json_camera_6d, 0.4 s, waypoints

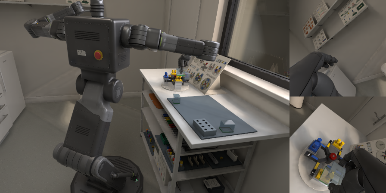R 261 -185 1368, -4 91 41, -5 -41 91, 21, tips 16 22 124, 16 71 125, 7 45 63, -10 42 56, -22 42 51. L -533 -566 1442, -33 54 78, 40 82 -40, 96, tips 15 12 123, 21 -106 124, 4 -106 125, -13 -107 122, -28 -104 102. Base. Camera 1367, 4 -91 -41
{"right": {"position": [0.261, -0.185, 1.368], "rotation": [-0.998, -0.018, -0.057, -0.045, -0.408, 0.912], "gripper": 0.021, "thumb": [0.016, 0.022, 0.124], "index": [0.016, 0.071, 0.125], "middle": [0.007, 0.045, 0.063], "ring": [-0.010, 0.042, 0.056], "little": [-0.022, 0.042, 0.051]}, "left": {"position": [-0.533, -0.566, 1.442], "rotation": [0.854, -0.182, 0.487, 0.404, 0.823, -0.400], "gripper": 0.096, "thumb": [0.015, 0.012, 0.123], "index": [0.021, -0.106, 0.124], "middle": [0.004, -0.106, 0.125], "ring": [-0.013, -0.107, 0.122], "little": [-0.028, -0.104, 0.102]}, "base": [0.000, 0.000, 0.000]}

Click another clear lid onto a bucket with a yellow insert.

{"right": {"position": [0.255, -0.187, 1.381], "rotation": [-0.998, -0.015, -0.061, -0.049, -0.412, 0.910], "gripper": 0.006, "thumb": [0.018, 0.046, 0.118], "index": [0.019, 0.047, 0.118], "middle": [0.007, 0.045, 0.062], "ring": [-0.011, 0.042, 0.056], "little": [-0.021, 0.041, 0.052]}, "left": {"position": [-0.533, -0.567, 1.442], "rotation": [0.854, -0.180, 0.488, 0.402, 0.824, -0.399], "gripper": 0.096, "thumb": [0.015, 0.012, 0.123], "index": [0.021, -0.106, 0.124], "middle": [0.004, -0.106, 0.125], "ring": [-0.013, -0.107, 0.122], "little": [-0.028, -0.104, 0.102]}, "base": [0.000, -0.001, 0.001]}
